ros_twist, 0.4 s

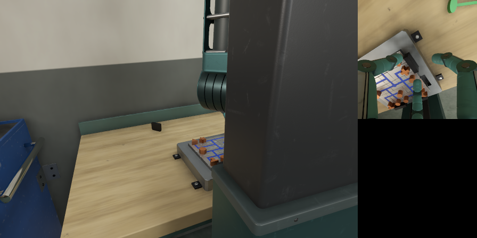R 261 -143 87, 0 0 -100, -82 -57 0, 62, tips 0 -39 152, 34 19 152, -34 20 152. Base. Camera -297 224 366, 90 -24 -36, -27 -96 -5

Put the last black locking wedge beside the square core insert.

twist: {linear: {x: 0.191, y: 0.069, z: 0.000}, angular: {x: 0.01, y: -0.01, z: 0.45}}
gripper: {position: 0.060}
thumb: {thumb_x: 0.000, thumb_y: -0.003, thumb_z: 0.001}
index: {index_x: 0.005, index_y: 0.002, index_z: 0.004}
middle: {middle_x: -0.004, middle_y: 0.000, middle_z: 0.001}
cmd_vel: {linear: {x: 0.000, y: 0.000}, angular: {z: 0.000}}
